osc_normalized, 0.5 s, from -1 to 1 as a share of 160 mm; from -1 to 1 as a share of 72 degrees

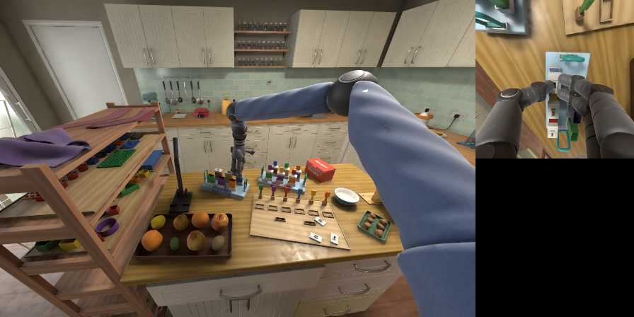R 899 -89 115, -1 0 -100, -89 46 1, 5, tips 0 -12 174, 15 15 176, -15 15 176. Base. Head -5 30. Camera 148 -12 640, 86 -8 -50, -9 -100 0

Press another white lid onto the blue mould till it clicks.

[-0.002, -0.003, 0.008, 0.000, 0.000, 0.000, 0.30, 0.000, -0.303, 0.084, 0.000, 0.245, 0.059, 0.000, 0.239, 0.059, 0.000, 0.000, 0.000, 0.000, 0.000]
